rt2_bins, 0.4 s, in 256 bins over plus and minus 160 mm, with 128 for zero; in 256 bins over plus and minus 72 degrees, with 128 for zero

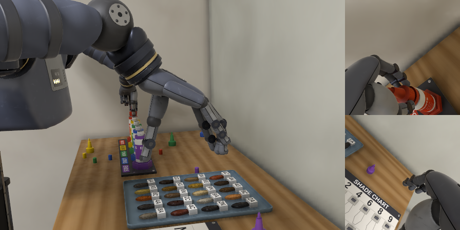R 406 -316 238, 0 0 -100, 95 30 0, 96, tips 15 -12 123, 21 106 124, 4 106 125, -13 107 122, -28 104 102. L 225 655 137, 0 -1 -100, 8 -100 1, 23, tips 16 -27 125, 24 -65 125, 6 -66 125, -10 -40 60, -21 -40 54. Base. Camera 395 -871 395, 0 98 -18, 100 -1 -5

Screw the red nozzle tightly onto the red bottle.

0 128 128 128 128 128 128 0 128 128 128 128 128 128 128 128 128 128 128 128 128 128 128 128 127 127 128 128 50 235 128 126 126 128 129 128 128 130 127 128 127 126 127 127 126 128 128 128
